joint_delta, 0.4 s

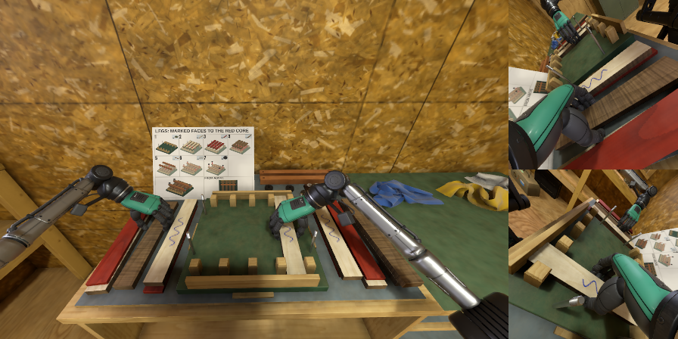R joints 44 34 -35 96 81 -86 -53, 473 -101 432, 2 3 -100, -3 100 3, 43, tips 15 16 124, 21 74 126, 4 74 125, -12 75 121, -28 70 109. L joints 53 49 -37 65 98 -91 -85, 519 331 412, 0 -4 -100, -1 100 -4, 53, tips 14 -13 124, 21 -81 125, 4 -81 125, -12 -81 122, -27 -83 109. Torso joints 274. Base. Head 0 26. Camera 134 0 871, 85 0 -52, 0 -100 0

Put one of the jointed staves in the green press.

R499500500501499501501511t500493500i500507500m500507500r500507500l500509500 L500500500500501500500501t501501501i500501500m500501500r500499500 B500500500
